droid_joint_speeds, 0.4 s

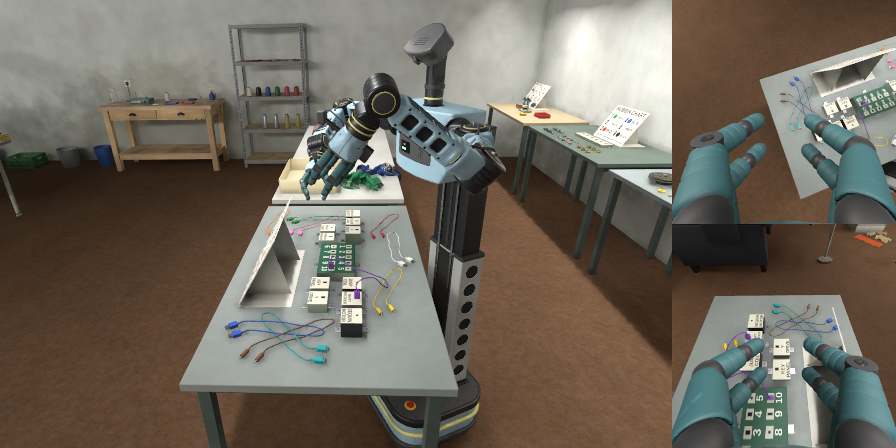R joints 85 78 -102 129 98 -30 64, 432 -130 367, 33 69 -64, 90 -43 1, 40, tips 19 -28 131, 19 28 131, -19 28 131, -19 -28 131. L joints 86 57 -46 71 -88 99 -119, 575 362 594, 39 -40 -83, -71 -70 0, 40, tips 19 28 131, 19 -28 131, -19 -28 131, -19 28 131. Torso joints 902. Base. Camera 871 1159 888, -34 -84 -43, -92 38 -2

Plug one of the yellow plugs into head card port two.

[-0.18, -0.55, -0.09, 0.26, -1.19, 0.34, 1.09, 0.64, 0.000, 0.000, 0.000, 0.000, 0.000, 0.000, 0.000, 0.000, 0.000, 0.000, 0.000, 0.000, 0.01, 0.00, 0.00, 0.00, 0.00, 0.01, 0.00, 0.64, 0.000, 0.000, 0.000, 0.000, 0.000, 0.000, 0.000, 0.000, 0.000, 0.000, 0.000, 0.000, -0.002, 0.000, 0.000, 0.000]
